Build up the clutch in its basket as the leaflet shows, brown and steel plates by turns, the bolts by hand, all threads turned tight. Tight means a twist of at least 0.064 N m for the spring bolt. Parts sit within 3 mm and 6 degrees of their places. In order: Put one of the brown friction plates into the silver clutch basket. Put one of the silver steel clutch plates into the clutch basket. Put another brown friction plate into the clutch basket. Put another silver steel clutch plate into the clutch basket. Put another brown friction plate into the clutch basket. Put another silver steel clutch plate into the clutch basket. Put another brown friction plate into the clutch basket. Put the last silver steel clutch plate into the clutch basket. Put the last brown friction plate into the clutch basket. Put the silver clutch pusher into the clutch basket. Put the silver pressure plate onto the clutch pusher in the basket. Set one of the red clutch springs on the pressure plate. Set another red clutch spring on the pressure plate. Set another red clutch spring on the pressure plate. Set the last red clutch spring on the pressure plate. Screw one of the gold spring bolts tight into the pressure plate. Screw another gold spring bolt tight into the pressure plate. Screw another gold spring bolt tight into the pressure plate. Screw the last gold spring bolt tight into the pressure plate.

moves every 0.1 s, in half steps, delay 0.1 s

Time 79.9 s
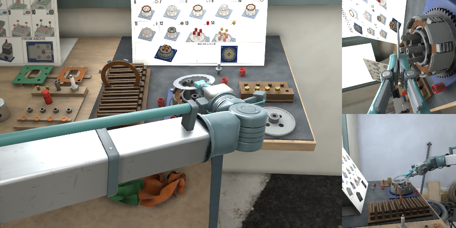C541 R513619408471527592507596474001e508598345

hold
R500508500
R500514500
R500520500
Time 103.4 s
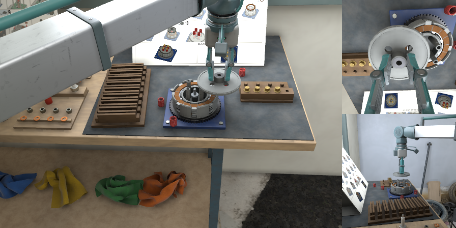C541 R522612415500600500400500508025e505556398

R428516522499498502500
R458518513
hold
hold
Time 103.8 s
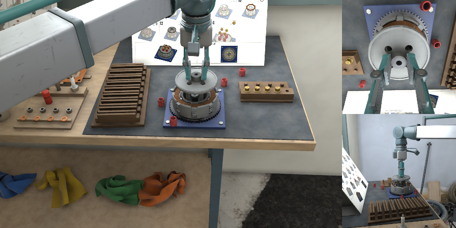C541 R510614419500600500400500507025e493558401

hold
hold
R500506500
R500514500501502498500
R500524500
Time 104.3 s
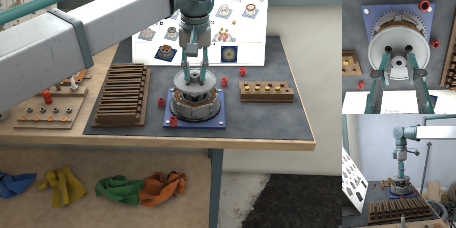C541 R509615419500600500400500507025e492558401

R500528500
R500524500
R500518500500500500510
R500510500500500500508
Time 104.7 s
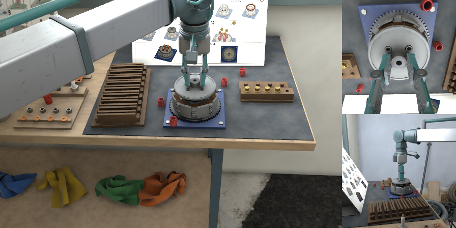C541 R510619419500600500400500508025e492562401

hold
hold
hold
hold
R502486504500500500497
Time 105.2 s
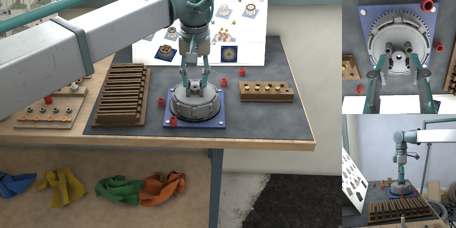C541 R510620419500600500400500508034e492563401

R509474511500500500497
R525476531
R544492553500496500500
R564518577500486500500
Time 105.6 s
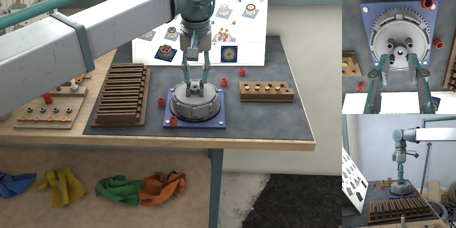C541 R511617420500600500400500508031e493560403

R577536590500476500500
R583552592500468500500
R579558587500466500500
R567560569500472500500
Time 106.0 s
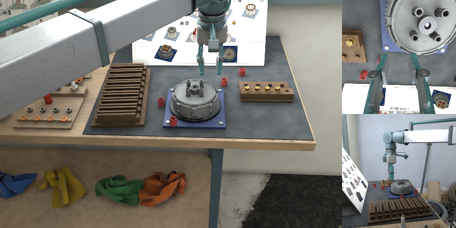C541 R522621434500600500400500498031e505564416

R550554551500478500500
R529538529
hold
hold
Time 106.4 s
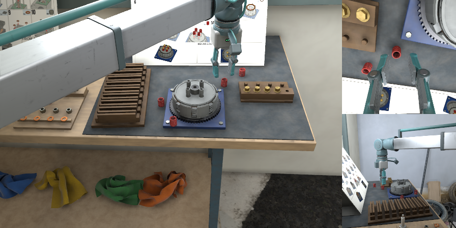C541 R532631444500600500401500483031e514572426

hold
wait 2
R502510497
R503522495
R503536495
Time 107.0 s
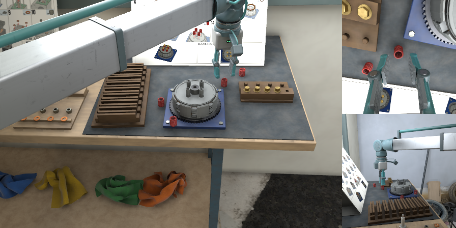C541 R532631444500600500401500483031e515573426

R501540498
R500534500
R500524500
hold
